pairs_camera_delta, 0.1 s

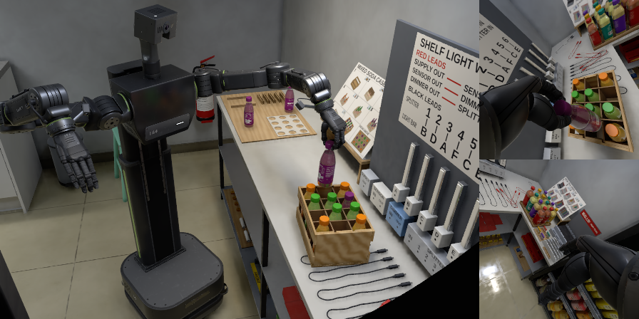R -375 42 996, 1 85 53, 64 40 -66, 81, tips 13 -10 103, 18 89 104, 3 90 105, -11 90 102, -24 88 86. L 298 -48 1339, 1 85 53, -64 -40 65, 24, tips 13 -18 105, 20 -55 105, 5 -55 106, -9 -36 47, -18 -35 43. Base. Camera 1806, -1 -85 -52

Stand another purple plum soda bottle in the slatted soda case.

R: position x=+0 y=+0 z=+0 thumb thumb_x=+0 thumb_y=+0 thumb_z=+0 | L: position x=+12 y=+6 z=+17 grip=-15 thumb thumb_x=+1 thumb_y=-14 thumb_z=-3 index index_x=-1 index_y=+7 index_z=-2 middle middle_x=+0 middle_y=+7 middle_z=-2 ring ring_x=+0 ring_y=+0 ring_z=+0 little little_x=+1 little_y=+1 little_z=+0 | base forward=+0 left=+0 turn_left=+0.0
